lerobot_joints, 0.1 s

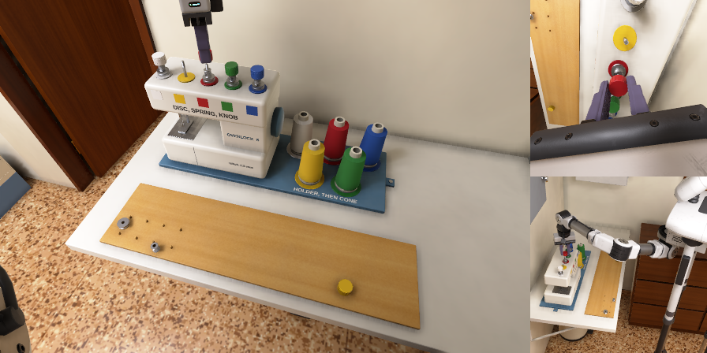R joints -68 109 90 86 -109 -92 -150, 752 223 300, 0 0 -100, 74 67 0, 25. Torso joints 661. Base. Camera 342 -194 588, 54 37 -76, 55 -83 -1
{"j1.pos": -68.2, "j2.pos": 109.4, "j3.pos": 89.8, "j4.pos": 85.7, "j5.pos": -109.3, "j6.pos": -91.5, "j7.pos": -150.1, "grip.pos": 23, "t1.pos": 661.5, "forward.pos": 0.0, "left.pos": 0.0, "turn_left.pos": 0.0}

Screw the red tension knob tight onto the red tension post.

{"j1.pos": -68.5, "j2.pos": 108.6, "j3.pos": 90.3, "j4.pos": 86.6, "j5.pos": -108.6, "j6.pos": -90.6, "j7.pos": -150.5, "grip.pos": 17, "t1.pos": 661.5, "forward.pos": -0.1, "left.pos": -0.1, "turn_left.pos": 0.0}
